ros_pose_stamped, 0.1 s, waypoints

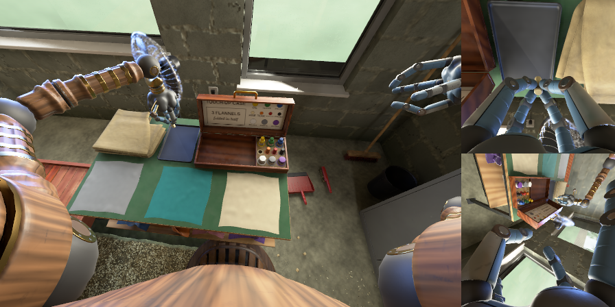R 609 -503 1243, 17 81 -56, 67 33 67, 40, tips 0 -30 179, 146 0 157, 0 30 179, -146 0 157. L 708 348 960, 0 0 -100, -70 71 0, 13, tips 0 17 179, 16 0 179, 0 -16 179, -17 0 179. Camera 105 2 1630, 53 4 -85, 7 -100 0
right_pose: {position: {x: 0.6086, y: -0.5032, z: 1.2428}, orientation: {x: -0.356, y: -0.809, z: -0.458, w: 0.097}}
right_gripper: {position: 0.0405}
right_thumb: {thumb_x: 0.0000, thumb_y: -0.0301, thumb_z: 0.1789}
right_index: {index_x: 0.1458, index_y: 0.0000, index_z: 0.1575}
right_middle: {middle_x: -0.0003, middle_y: 0.0300, middle_z: 0.1786}
right_ring: {ring_x: -0.1458, ring_y: 0.0000, ring_z: 0.1573}
left_pose: {position: {x: 0.7081, y: 0.3482, z: 0.9604}, orientation: {x: -0.379, y: 0.926, z: -0.001, w: 0.001}}
left_gripper: {position: 0.0135}
left_thumb: {thumb_x: 0.0000, thumb_y: 0.0169, thumb_z: 0.1786}
left_index: {index_x: 0.0164, index_y: 0.0000, index_z: 0.1787}
left_middle: {middle_x: 0.0003, middle_y: -0.0162, middle_z: 0.1790}
left_ring: {ring_x: -0.0168, ring_y: -0.0003, ring_z: 0.1789}

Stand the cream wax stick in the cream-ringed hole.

right_pose: {position: {x: 0.6088, y: -0.5037, z: 1.2434}, orientation: {x: -0.356, y: -0.809, z: -0.458, w: 0.097}}
right_gripper: {position: 0.0402}
right_index: {index_x: 0.1455, index_y: 0.0000, index_z: 0.1581}
right_middle: {middle_x: -0.0003, middle_y: 0.0298, middle_z: 0.1786}
right_ring: {ring_x: -0.1456, ring_y: 0.0000, ring_z: 0.1575}
left_pose: {position: {x: 0.6522, y: 0.3082, z: 0.9622}, orientation: {x: -0.379, y: 0.926, z: -0.001, w: -0.002}}
left_gripper: {position: 0.0000}
left_thumb: {thumb_x: 0.0000, thumb_y: 0.0109, thumb_z: 0.1755}
left_index: {index_x: 0.0084, index_y: 0.0000, index_z: 0.1747}
left_middle: {middle_x: -0.0007, middle_y: -0.0062, middle_z: 0.1740}
left_ring: {ring_x: -0.0078, ring_y: -0.0002, ring_z: 0.1739}
